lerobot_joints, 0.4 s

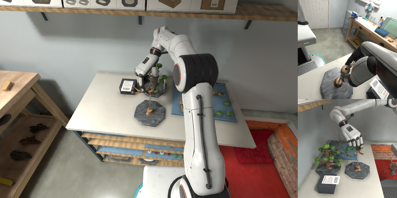R joints -9 40 66 -19 130 -154, 560 170 239, -26 -16 -95, -53 85 0, 18, tips 21 38 176, 22 90 178, 9 64 90, -14 61 80, -31 59 73. Torso joints 573. Base. Camera 20 160 786, 65 2 -76, 3 -100 0
{"j1.pos": -9.4, "j2.pos": 40.2, "j3.pos": 66.0, "j4.pos": -18.6, "j5.pos": 129.9, "j6.pos": -154.3, "grip.pos": 13, "thumb_x.pos": 21.3, "thumb_y.pos": 37.6, "thumb_z.pos": 176.4, "index_x.pos": 22.0, "index_y.pos": 90.3, "index_z.pos": 177.8, "middle_x.pos": 9.1, "middle_y.pos": 63.8, "middle_z.pos": 90.3, "ring_x.pos": -14.1, "ring_y.pos": 60.8, "ring_z.pos": 80.2, "little_x.pos": -31.1, "little_y.pos": 59.0, "little_z.pos": 72.8, "t1.pos": 572.9, "forward.pos": 0.0, "left.pos": 0.0, "turn_left.pos": 0.0}

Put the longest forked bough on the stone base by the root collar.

{"j1.pos": -9.5, "j2.pos": 41.0, "j3.pos": 67.5, "j4.pos": -16.7, "j5.pos": 126.5, "j6.pos": -153.2, "grip.pos": 2, "thumb_x.pos": 22.0, "thumb_y.pos": 43.2, "thumb_z.pos": 175.3, "index_x.pos": 22.9, "index_y.pos": 83.8, "index_z.pos": 176.1, "middle_x.pos": 9.1, "middle_y.pos": 63.5, "middle_z.pos": 91.5, "ring_x.pos": -14.0, "ring_y.pos": 59.7, "ring_z.pos": 82.4, "little_x.pos": -30.3, "little_y.pos": 58.5, "little_z.pos": 74.2, "t1.pos": 572.9, "forward.pos": 0.0, "left.pos": 0.0, "turn_left.pos": 0.0}
